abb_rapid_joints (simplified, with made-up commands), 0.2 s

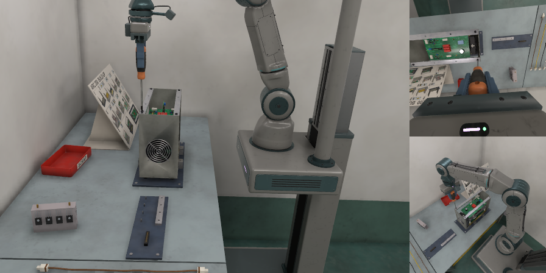R joints 7 14 26 83 -6 84 -161, 522 110 411, 0 0 -100, 0 100 0, 31. Torso joints 505. Base. Camera 388 1250 639, -6 -92 -38, -100 4 6
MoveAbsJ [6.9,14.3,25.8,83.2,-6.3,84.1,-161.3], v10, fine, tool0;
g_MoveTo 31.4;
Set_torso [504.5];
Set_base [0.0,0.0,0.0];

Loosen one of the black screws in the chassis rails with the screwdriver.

MoveAbsJ [6.3,14.1,24.9,82.6,-5.9,84.5,-155.4], v30, fine, tool0;
g_MoveTo 21.8;
